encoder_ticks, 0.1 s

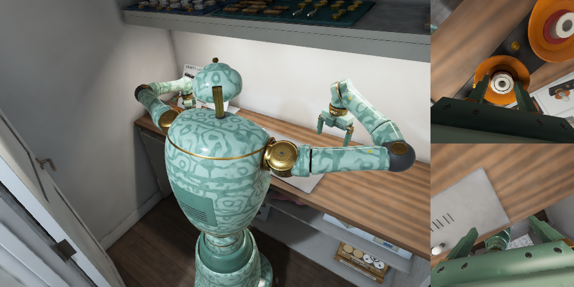R joints 127 74 -97 124 -118 130 -153, 370 -335 1087, -2 0 -100, -39 -92 1, 110. L joints 117 72 -124 85 124 -88 163, 475 503 914, 0 -1 -100, 80 60 -1, 54. Torso joints 296. Base. Camera -541 -443 1772, 62 48 -63, 54 -83 -10
3496,2895,944,3457,703,3524,311,110,3382,2863,639,3019,3457,1045,3906,54,296,0,0,2048

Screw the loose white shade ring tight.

3496,2894,944,3457,703,3524,311,110,3381,2862,639,3017,3457,1046,3905,39,296,0,0,2048
